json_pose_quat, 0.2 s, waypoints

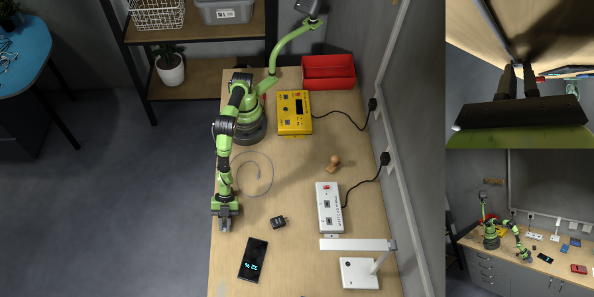R 266 -366 23, 42 -49 -76, 67 73 -10, 15. Camera 731 -630 1265, -47 32 -82, 67 74 -10
{"arm": {"position": [0.266, -0.366, 0.023], "rotation": [0.303, 0.326, 0.880, -0.168], "gripper": 0.015}}

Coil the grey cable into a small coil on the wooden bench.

{"arm": {"position": [0.265, -0.359, 0.033], "rotation": [0.303, 0.287, 0.894, -0.166], "gripper": 0.000}}
